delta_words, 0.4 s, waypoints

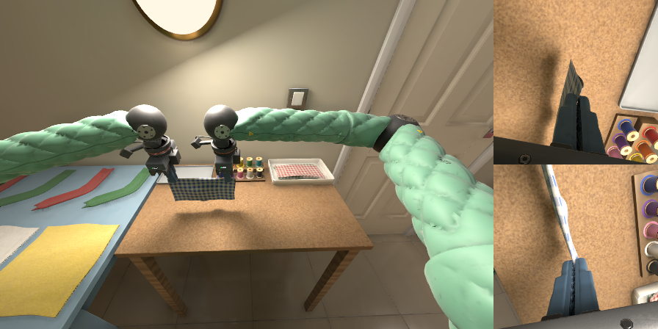R -64 363 431, -1 99 16, -2 -16 99, 2. L -248 362 426, 0 99 16, -3 -16 99, 2. Base. Camera 531, 0 58 81, 100 0 0

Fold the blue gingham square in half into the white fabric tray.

R right 71 up 2 away 5 tipaway 2 close 2 L right 70 up 1 away 5 tipaway 2 open 3 B500500500
